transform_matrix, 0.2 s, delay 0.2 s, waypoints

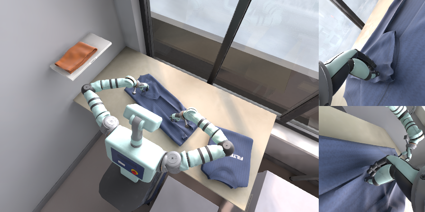R 440 -93 15, -1 4 -100, -17 98 5, 10, tips 12 28 105, 18 50 105, 4 50 105. L 561 245 18, 3 -3 -100, -81 59 -4, 11, tips 13 -28 104, 17 -51 105, 3 -50 105. Base. Camera 7 -253 1151, 38 25 -89, 50 -87 -3
right matrix: -0.985 -0.174 -0.012 0.440 -0.175 0.984 0.045 -0.093 0.004 0.046 -0.999 0.015; gripper: 0.010; thumb: 0.012 0.028 0.105; index: 0.018 0.050 0.105; middle: 0.004 0.050 0.105
left matrix: -0.592 -0.805 0.032 0.561 -0.806 0.592 -0.028 0.245 0.003 -0.042 -0.999 0.018; gripper: 0.011; thumb: 0.013 -0.028 0.104; index: 0.017 -0.051 0.105; middle: 0.003 -0.050 0.105
base: 0.000 0.000 0.000

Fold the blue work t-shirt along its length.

right matrix: -0.996 -0.094 -0.009 0.420 -0.095 0.994 0.050 -0.067 0.005 0.051 -0.999 0.014; gripper: 0.009; thumb: 0.014 0.029 0.105; index: 0.018 0.051 0.106
left matrix: -0.690 -0.723 0.031 0.599 -0.724 0.690 -0.032 0.244 0.002 -0.044 -0.999 0.017; thumb: 0.012 -0.028 0.104; middle: 0.004 -0.050 0.105
